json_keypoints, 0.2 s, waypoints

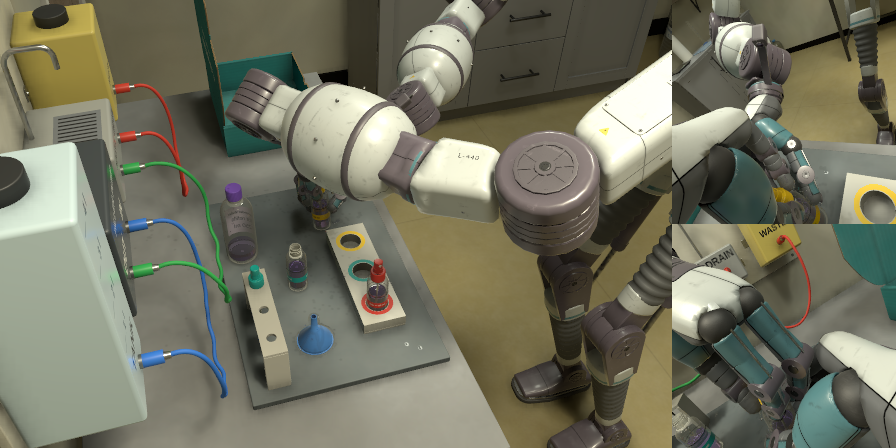R 647 -96 64, 50 71 -50, 82 -57 0, 25, tips 24 36 153, 29 82 155, 6 80 155. L 650 -93 104, 1 1 -100, 76 65 1, 16, tips 28 -40 152, 30 -74 153, 6 -78 155. Base. Camera 890 853 901, -20 -71 -67, -96 29 -2
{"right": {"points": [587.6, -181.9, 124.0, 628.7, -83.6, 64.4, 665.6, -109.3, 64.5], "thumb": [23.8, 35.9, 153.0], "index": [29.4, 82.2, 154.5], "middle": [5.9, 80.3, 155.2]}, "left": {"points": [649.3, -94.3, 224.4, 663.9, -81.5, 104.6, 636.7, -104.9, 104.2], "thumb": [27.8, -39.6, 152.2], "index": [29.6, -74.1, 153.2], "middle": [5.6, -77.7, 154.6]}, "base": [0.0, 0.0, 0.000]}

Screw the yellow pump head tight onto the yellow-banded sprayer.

{"right": {"points": [586.6, -180.8, 123.9, 634.2, -87.5, 63.4, 659.1, -105.0, 63.6], "thumb": [23.7, 70.7, 140.1], "index": [29.1, 58.1, 146.4], "middle": [6.8, 67.8, 149.6]}, "left": {"points": [649.5, -92.6, 224.4, 651.9, -69.3, 104.3, 648.7, -117.1, 104.5], "thumb": [21.9, -34.0, 153.0], "index": [29.5, -82.4, 154.3], "middle": [5.6, -81.6, 154.3]}, "base": [-0.2, 0.3, 0.000]}
